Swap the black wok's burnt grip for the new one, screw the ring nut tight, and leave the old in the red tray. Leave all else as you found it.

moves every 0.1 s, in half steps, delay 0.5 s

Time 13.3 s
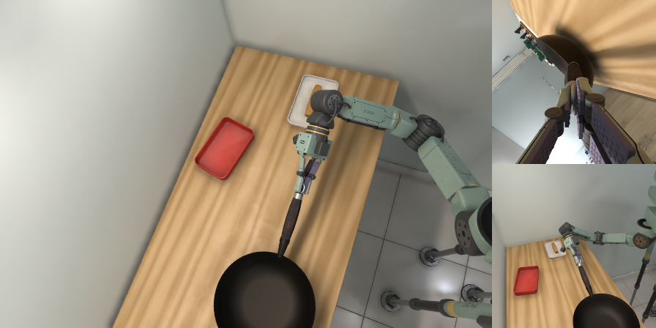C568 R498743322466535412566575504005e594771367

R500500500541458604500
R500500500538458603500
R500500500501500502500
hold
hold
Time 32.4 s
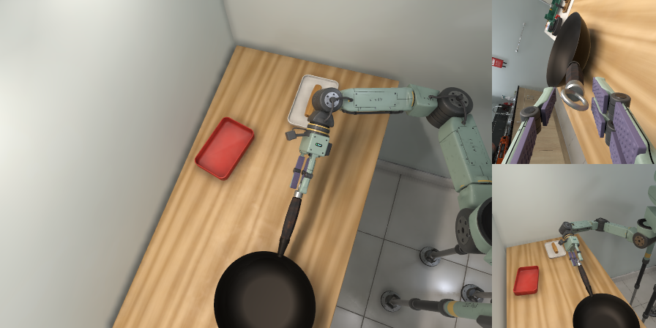C568 R498743323466535412474586544044e606746376

R500500500461540399460
R500500500461540399460e497416484
R500500500462538403500
R500498500477524438500
R500500500491510474500
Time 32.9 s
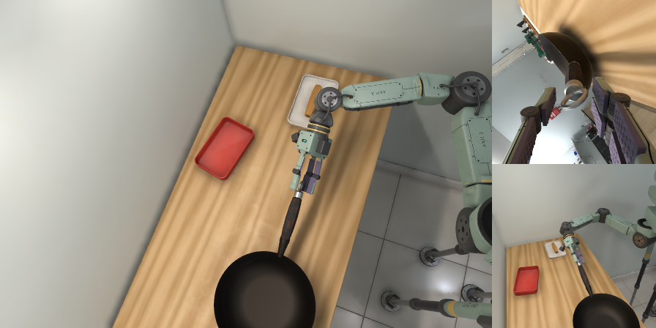C568 R498743323466535413572570500043e609727376

R500500500
hold
R500500500503498507500
R500500500516484541500
R500500500530468579500
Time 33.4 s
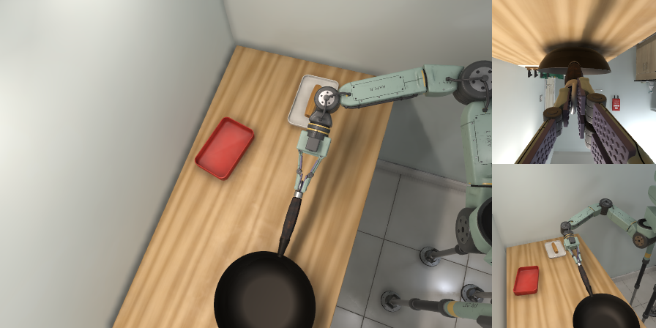C568 R498743323466535413593500464006e608708372

R500500500538460599500
R500500500540460603500
R500500500538460603500
R500500500537460601500
R500498500539458605500
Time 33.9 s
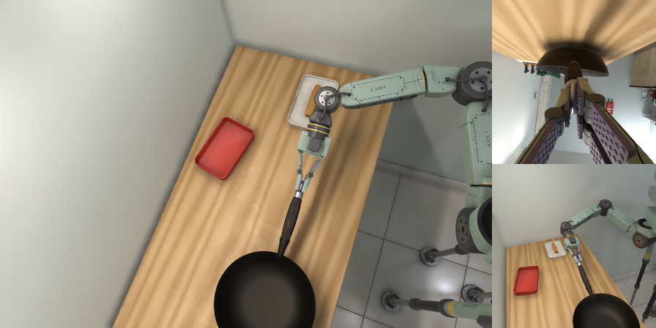C568 R498743323466535413594519471005e608710373

R500498500540458603500e487574499
R500498500539460601500
R500498500538458603500
R500498500537458601500e476564491
R500498500539458601500
